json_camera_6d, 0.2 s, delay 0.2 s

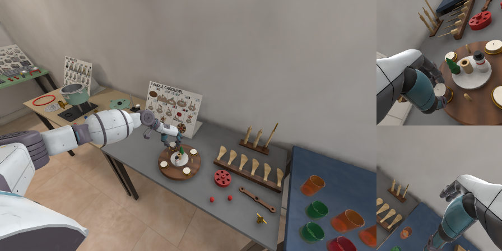R 554 -32 369, 0 74 67, 31 -64 71, 119, tips 21 -13 152, 30 130 154, 6 130 155. L -97 111 937, 4 71 70, -97 18 -13, 29, tips 21 -33 153, 34 -83 154, 9 -82 154. Base. Head 18 42. Camera 1555, 0 -74 -67
{"right": {"position": [0.554, -0.032, 0.369], "rotation": [-0.951, -0.207, 0.229, 0.309, -0.637, 0.706], "gripper": 0.119, "thumb": [0.021, -0.013, 0.152], "index": [0.030, 0.130, 0.154], "middle": [0.006, 0.130, 0.155]}, "left": {"position": [-0.097, 0.111, 0.937], "rotation": [0.220, 0.680, -0.700, -0.974, 0.185, -0.127], "gripper": 0.029, "thumb": [0.021, -0.033, 0.153], "index": [0.034, -0.083, 0.154], "middle": [0.009, -0.082, 0.154]}, "base": [0.000, 0.000, 0.000], "head": [0.315, 0.733]}

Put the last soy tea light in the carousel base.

{"right": {"position": [0.554, -0.032, 0.369], "rotation": [-0.951, -0.207, 0.229, 0.309, -0.637, 0.707], "gripper": 0.119, "thumb": [0.021, -0.013, 0.152], "index": [0.030, 0.130, 0.154], "middle": [0.006, 0.130, 0.155]}, "left": {"position": [-0.097, 0.125, 0.949], "rotation": [0.220, 0.672, -0.707, -0.975, 0.177, -0.136], "gripper": 0.014, "thumb": [0.022, -0.053, 0.148], "index": [0.032, -0.072, 0.152], "middle": [0.009, -0.073, 0.151]}, "base": [0.000, 0.000, 0.000], "head": [0.314, 0.733]}
